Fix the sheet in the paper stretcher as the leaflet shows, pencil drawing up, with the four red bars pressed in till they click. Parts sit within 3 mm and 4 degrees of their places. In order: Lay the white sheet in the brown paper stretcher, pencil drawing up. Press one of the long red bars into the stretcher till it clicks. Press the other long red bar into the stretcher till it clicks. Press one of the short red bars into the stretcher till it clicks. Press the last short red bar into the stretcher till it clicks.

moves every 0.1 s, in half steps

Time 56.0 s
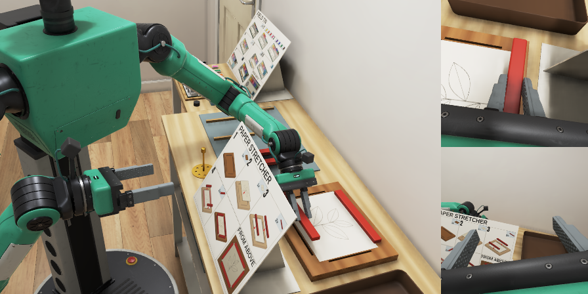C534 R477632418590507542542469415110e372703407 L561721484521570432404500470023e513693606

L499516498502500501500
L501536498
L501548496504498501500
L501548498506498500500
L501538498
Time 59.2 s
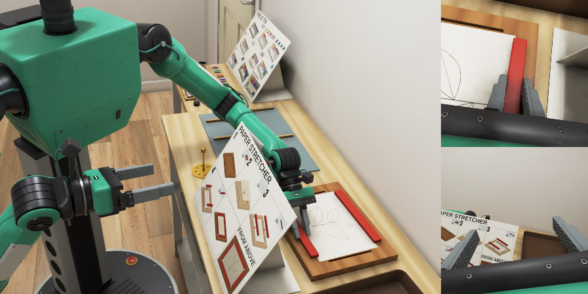C534 R477632418590507542542469415110e372703406 L562736483521573435405500470023e510697603

hold
hold
L498498501500500500519
hold
hold
hold
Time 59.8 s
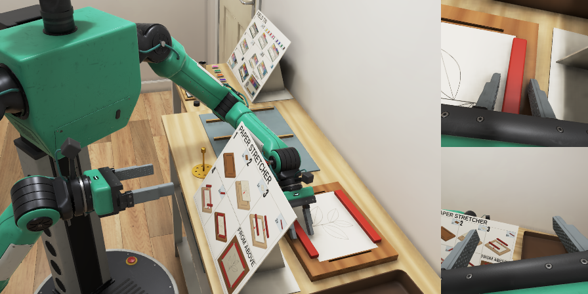C534 R477632418590507542542469415110e372703407 L562736483521573435405500470042e510697603

hold
L498482501
L496458501502500499500
L496456501
hold
L498494501
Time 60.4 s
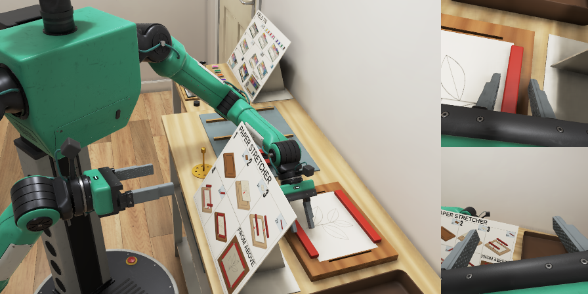C534 R477632418590507542542469415110e372703407 L562730483521573435405501470042e512696603

hold
hold
Le516484504
L498498499e537456514
Le550438517
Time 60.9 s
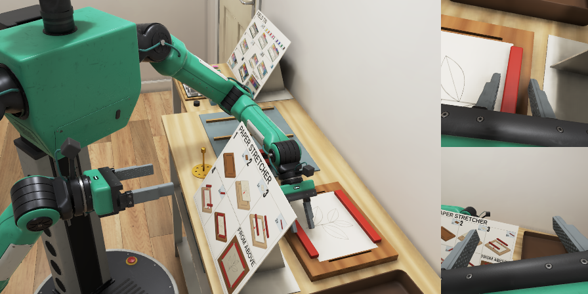C534 R477632418590507542542469415110e372703406 L562730483522573435405501469042e516692605

L498498501e550434515
L496498501e546436510
L496496499499502502500e543438507
L496498499e540440503
Le537442500
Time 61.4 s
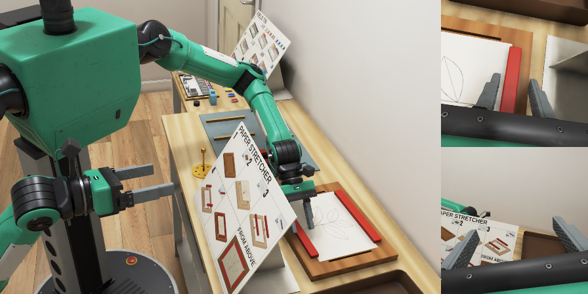C534 R477632418590507542542469415110e372703407 L562730483521573435405500470042e527675607

L496498501e534446495
Le531448493
Le530450489
L496498499e528452488
Le525456487
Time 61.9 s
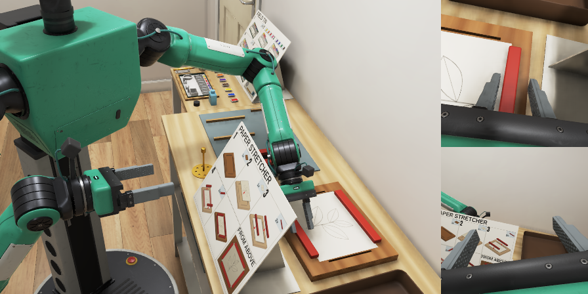C534 R477632418590507542542469415110e372703407 L562730483521573435405500469042e535662606

Le525456485
Le522458483
Le522458481
L496498501e516468483
hold
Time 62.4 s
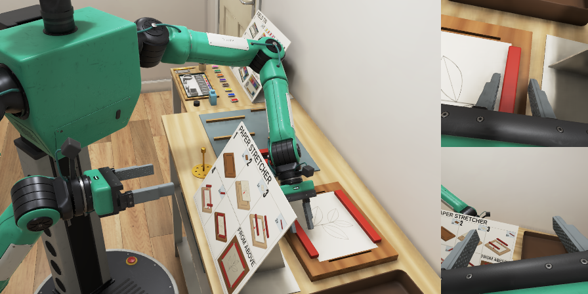C534 R477632418590507542542469415110e372703406 L562730483522573435405501469042e540651603

hold
hold
hold
L496466501500506500500
L493438506502512499500
L487430529501524498500
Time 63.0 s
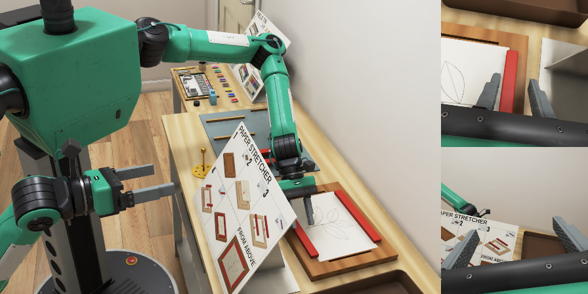C534 R477632418590507542542469415110e372703407 L562724483519573435404501473042e541647604

L480448553503532497500
L477470575503538497500
L476490584504540499500
L476500586504540499500
L474502586504540499500
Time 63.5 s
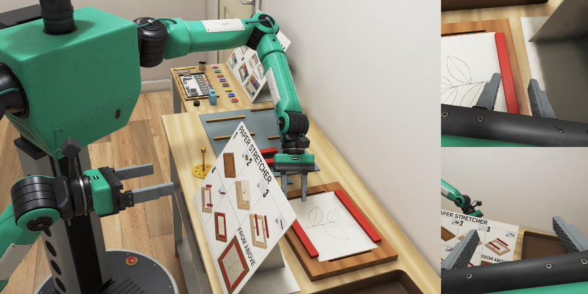C534 R477632418590507542542469415110e372703407 L557717501498575434400502505042e535636619

L472502587503540497500
L472500587501540498500
L472500587502540499500
L475500588504540499500
L475500588504540499500
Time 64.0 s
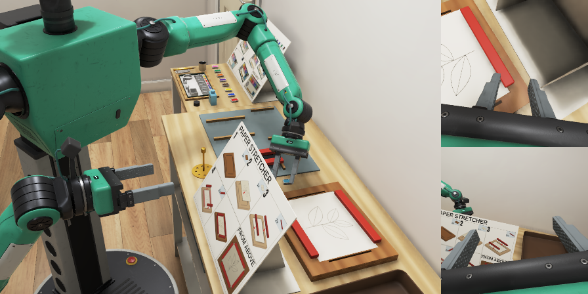C534 R477632418590507542542469415110e372703407 L550717524476576440408502539042e526633631

L475502588503540497500
L473502589503540497500
L473502591506540498500
L475500590506540498500
L475502590504540499500
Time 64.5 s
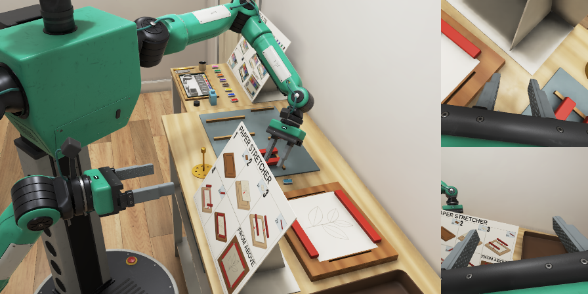C534 R477632418590507542542469415110e372703407 L545717547458578453427502569042e520629638

L475502590504540499500
L475502590504540499500
L477500589505540496500
L477500589505540496500
L479500587504538499500e483494515
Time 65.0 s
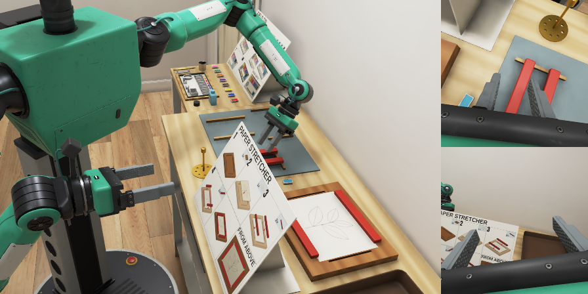C534 R477632418590507542542469415110e372703407 L539718570446579472456501590042e514625643

L479500581504536499500e483498515
L483500565504528499500
L488498545504520499500
L494500522502510499500
L497498505
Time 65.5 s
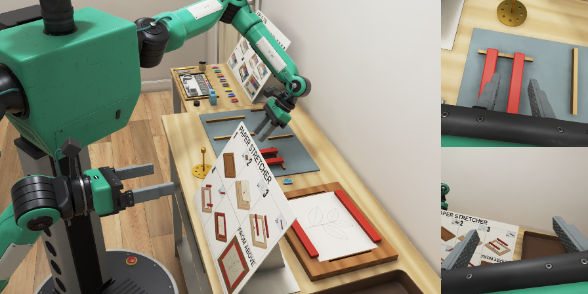C534 R477632418590507542542469415110e372703406 L536718585442580486477500597042e510624646

hold
hold
L491526505
L486556508501498502500
L484570511
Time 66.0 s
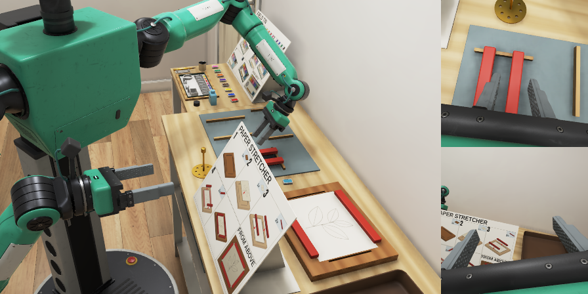C534 R477632418590507542542469415110e372703406 L535724586441580486476499597042e512625644

L490568507502498499500
L493554504502498499500
L494538502
L496518501
hold
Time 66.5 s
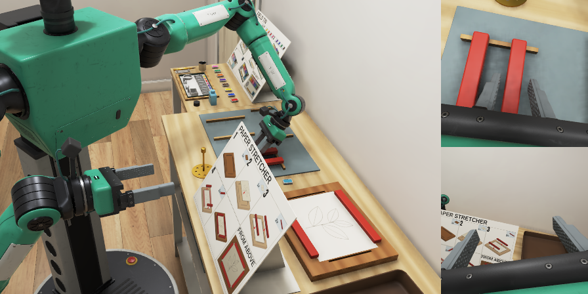C534 R477632418590507542542469415110e372703406 L534736587441579486475498597042e517628641

hold
L498498499499500498460
L498498499499500498460
L498498501500500500460
hold
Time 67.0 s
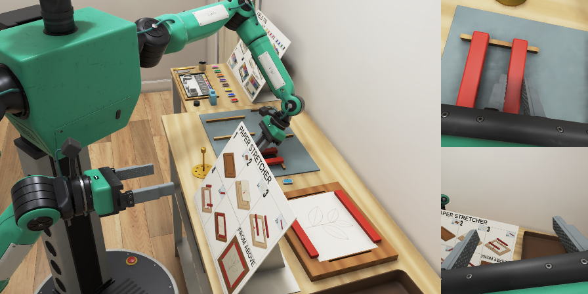C534 R477632418590507542542469415110e372703406 L534736587441580486475498597023e517628641

L498492501
L498466499
L499434496
L511414478
L525412456500498500500
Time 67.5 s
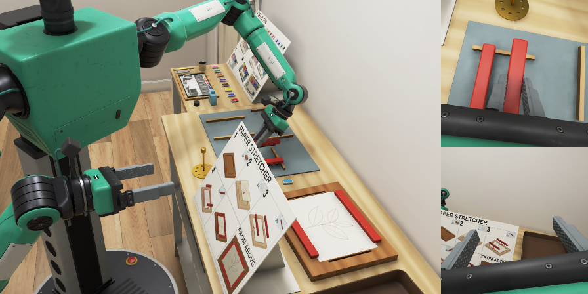C534 R477632418590507542542469415110e372703406 L535723584442580486475499597023e513625644

L543440430
L556472412498498501500
L562494402498498501500
L563498399e570538431
L561498400499498498500e566530425
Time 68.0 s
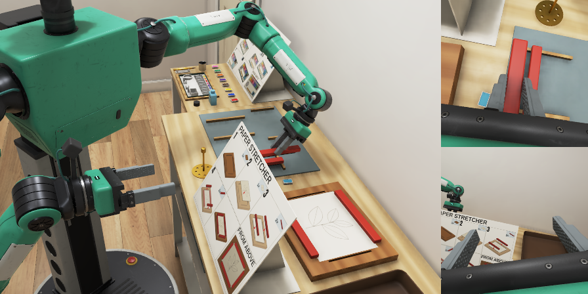C534 R478632418590507542542469415110e372703406 L551718561441579485473499596023e524632633

L561496400499496498500e561528423
L560498402e558532417
L560500402e554530412
L559506407499498498500e553526406
L551514415499496498500
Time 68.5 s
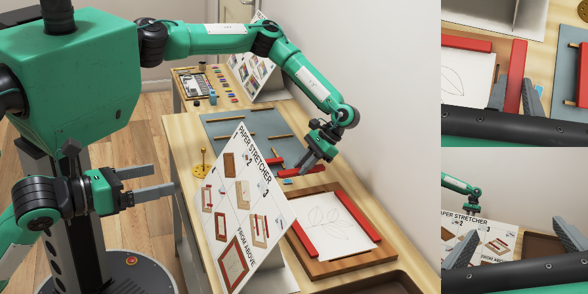C534 R477632418590507542542469415110e372703407 L566719536442580483471499596023e539639611

L532526445
L514534475
L501526498
L498508501
hold
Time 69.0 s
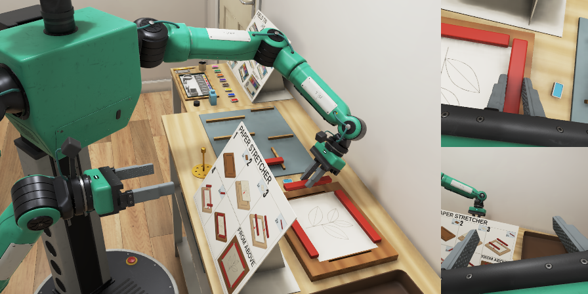C534 R477632418590507542542469415110e372703406 L570725530443580482470499595023e542643602

hold
L498520501
L499538502502500499500
L497542505
L499532502
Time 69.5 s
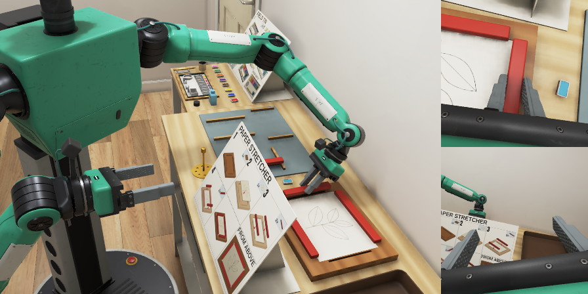C534 R477632418590507542542469415110e372703406 L570732531442580483470499595023e543646600

L498524501
L498516501
L496510499
hold
hold
L496506501
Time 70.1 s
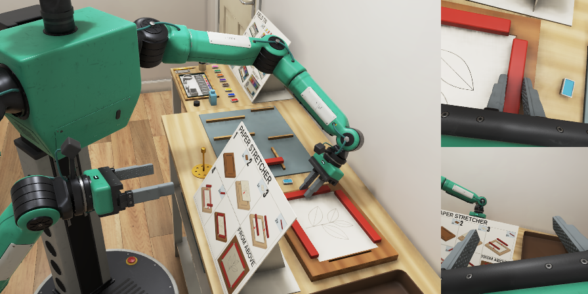C534 R477632418590507542542469415110e372703406 L570735531443580483470499595023e543648599

L496514501
L496520501
L496524499
L496524499
hold
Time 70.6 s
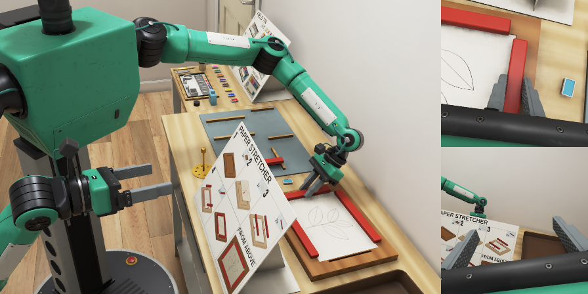C534 R477632418590507542542469415110e372703407 L570735531442580483470499595023e543649597

L496516501
L496508501
L496500501
L496494501
hold
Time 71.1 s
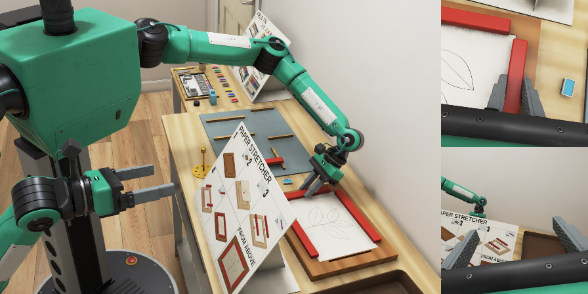C534 R478632418590507542542470415110e372703406 L570735531442580483470499595023e543648598

L496494499
hold
hold
L496496501
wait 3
L496496501500500500519
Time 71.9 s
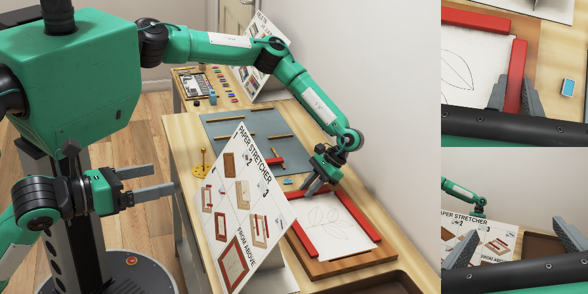C534 R477632418590507542542469415110e372703406 L570735531443580483470499595023e543648599

hold
hold
hold
L499496498
L498474499
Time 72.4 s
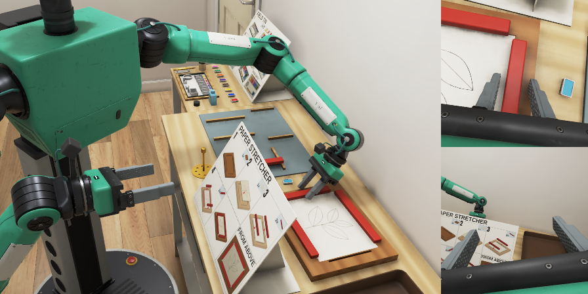C534 R477632418590507542542469415110e372703406 L570735531442580483470498595042e543648599

L496444501501500498500
L485422514501500496500
L474416532501500496500
L457438556501502496500
L444468574500504494500
